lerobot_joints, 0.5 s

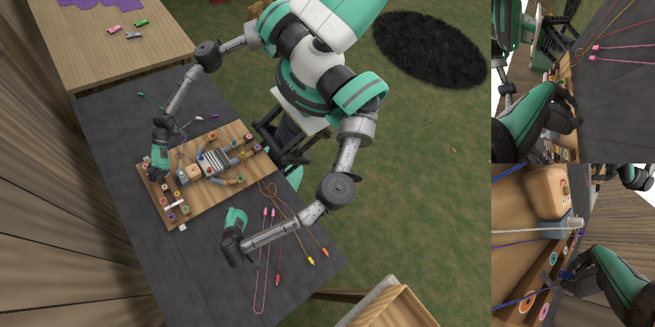R joints 65 27 -72 64 86 -27 -85, 681 -54 51, 71 2 -70, -1 100 1, 10, tips 24 28 125, 21 61 127, 5 45 116, -9 33 67, -20 34 60. L joints 82 40 -92 50 128 -97 -159, 519 256 67, 17 -41 -90, 92 39 0, 9, tips 21 -30 124, 21 -63 125, 5 -44 116, -9 -33 67, -20 -34 60. Torso joints 281. Base. Camera 671 409 928, -34 -33 -88, -83 55 12
{"right_j1.pos": 64.5, "right_j2.pos": 26.6, "right_j3.pos": -71.9, "right_j4.pos": 64.5, "right_j5.pos": 86.2, "right_j6.pos": -27.3, "right_j7.pos": -85.4, "right_grip.pos": 11, "right_thumb_x.pos": 23.9, "right_thumb_y.pos": 27.7, "right_thumb_z.pos": 125.1, "right_index_x.pos": 21.5, "right_index_y.pos": 61.3, "right_index_z.pos": 127.0, "right_middle_x.pos": 4.6, "right_middle_y.pos": 45.0, "right_middle_z.pos": 115.7, "right_ring_x.pos": -9.1, "right_ring_y.pos": 32.6, "right_ring_z.pos": 66.9, "right_little_x.pos": -19.7, "right_little_y.pos": 34.1, "right_little_z.pos": 60.2, "left_j1.pos": 81.5, "left_j2.pos": 40.3, "left_j3.pos": -91.9, "left_j4.pos": 49.7, "left_j5.pos": 127.8, "left_j6.pos": -97.2, "left_j7.pos": -159.0, "left_grip.pos": 9, "left_thumb_x.pos": 21.5, "left_thumb_y.pos": -30.0, "left_thumb_z.pos": 124.5, "left_index_x.pos": 21.0, "left_index_y.pos": -63.4, "left_index_z.pos": 125.0, "left_middle_x.pos": 4.5, "left_middle_y.pos": -44.3, "left_middle_z.pos": 115.9, "left_ring_x.pos": -8.9, "left_ring_y.pos": -32.9, "left_ring_z.pos": 66.8, "left_little_x.pos": -19.7, "left_little_y.pos": -34.5, "left_little_z.pos": 60.2, "t1.pos": 280.6, "forward.pos": 0.0, "left.pos": 0.0, "turn_left.pos": 0.0}

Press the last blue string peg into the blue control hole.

{"right_j1.pos": 63.9, "right_j2.pos": 25.8, "right_j3.pos": -71.5, "right_j4.pos": 62.8, "right_j5.pos": 87.4, "right_j6.pos": -27.4, "right_j7.pos": -87.4, "right_grip.pos": 11, "right_thumb_x.pos": 24.2, "right_thumb_y.pos": 27.3, "right_thumb_z.pos": 124.5, "right_index_x.pos": 21.5, "right_index_y.pos": 58.7, "right_index_z.pos": 127.0, "right_middle_x.pos": 5.7, "right_middle_y.pos": 48.1, "right_middle_z.pos": 119.7, "right_ring_x.pos": -9.4, "right_ring_y.pos": 32.5, "right_ring_z.pos": 66.8, "right_little_x.pos": -19.1, "right_little_y.pos": 34.2, "right_little_z.pos": 60.2, "left_j1.pos": 81.5, "left_j2.pos": 39.9, "left_j3.pos": -92.0, "left_j4.pos": 48.9, "left_j5.pos": 127.8, "left_j6.pos": -97.4, "left_j7.pos": -159.2, "left_grip.pos": 10, "left_thumb_x.pos": 21.8, "left_thumb_y.pos": -29.6, "left_thumb_z.pos": 124.4, "left_index_x.pos": 21.0, "left_index_y.pos": -63.5, "left_index_z.pos": 125.0, "left_middle_x.pos": 4.5, "left_middle_y.pos": -44.4, "left_middle_z.pos": 115.9, "left_ring_x.pos": -8.8, "left_ring_y.pos": -32.9, "left_ring_z.pos": 67.5, "left_little_x.pos": -19.1, "left_little_y.pos": -34.5, "left_little_z.pos": 60.2, "t1.pos": 280.3, "forward.pos": 0.0, "left.pos": 0.0, "turn_left.pos": 0.0}
